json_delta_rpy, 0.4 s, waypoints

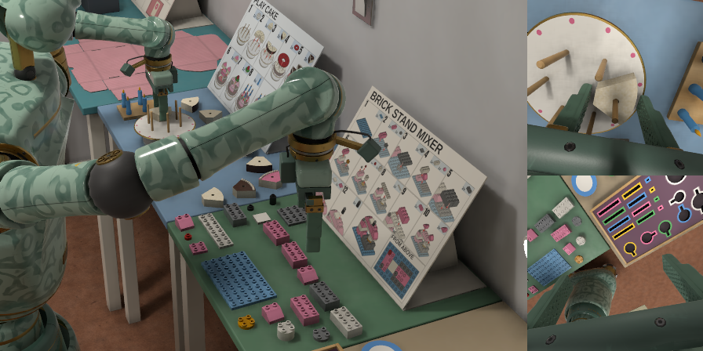R 603 -356 339, 0 0 -100, 0 -100 0, 110. L 332 577 65, 0 -1 -100, -26 97 -1, 56. Base. Camera 461 -1454 1081, 6 86 -51, 100 -6 1

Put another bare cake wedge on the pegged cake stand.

{"right": {"position": {"x": 0.1, "y": 0.0, "z": -0.1}}, "left": {"position": {"x": -0.7, "y": 0.4, "z": 25.1}, "rotation": {"roll": 0.0, "pitch": -0.1, "yaw": 0.0}}, "base": {"forward": 0.2, "left": 0.0, "turn_left": 0.0}}
